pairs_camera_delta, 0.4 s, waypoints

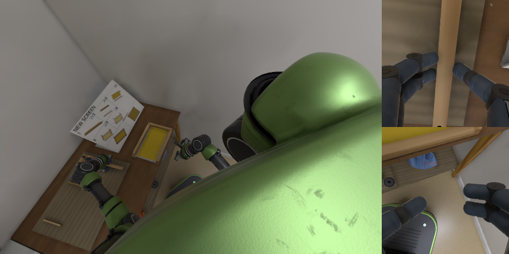R -69 134 809, -37 -1 93, 54 -82 21, 40, tips 0 -29 130, 12 28 130, -12 28 131. L -535 244 826, -22 41 89, 23 -86 45, 16, tips 0 17 145, 12 -16 146, -12 -16 147. Base. Head -37 62. Camera 1688, 0 -47 -88

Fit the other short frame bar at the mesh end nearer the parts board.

R: position x=+0 y=+0 z=+0 grip=+1 thumb thumb_x=+0 thumb_y=+0 thumb_z=+0 index index_x=+0 index_y=+0 index_z=+0 middle middle_x=+0 middle_y=+0 middle_z=+0 | L: position x=+71 y=-27 z=-23 rotation rx=+7.7 ry=+0.6 rz=+1.9 grip=-15 thumb thumb_x=+0 thumb_y=-6 thumb_z=-1 index index_x=+0 index_y=+5 index_z=-1 middle middle_x=+0 middle_y=+5 middle_z=-1 | base forward=+0 left=+0 turn_left=+0.0
